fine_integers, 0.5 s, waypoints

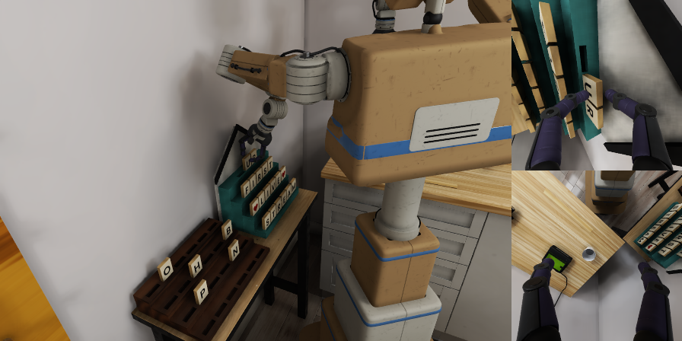R 397 -102 1304, 0 0 -100, 0 100 0, 126, tips 0 -74 146, 0 74 147. L 429 379 1034, 31 41 -86, 53 68 51, 24, tips 0 21 146, 0 -19 146. Base. Camera -705 515 1646, 85 -12 -51, -18 -98 -6
39739,-10151,130391,-1,-31391,37,12610,0,-7439,14612,0,7364,14674,42878,37946,103364,9349,27260,7523,2367,0,2096,14623,0,-1931,14588,0,0,0

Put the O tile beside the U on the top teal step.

39722,-10156,130396,0,-31393,20,12610,0,-7436,14613,0,7360,14675,38885,39751,105085,9417,27276,7563,2288,0,2053,14597,0,-1966,14584,-5,2,0
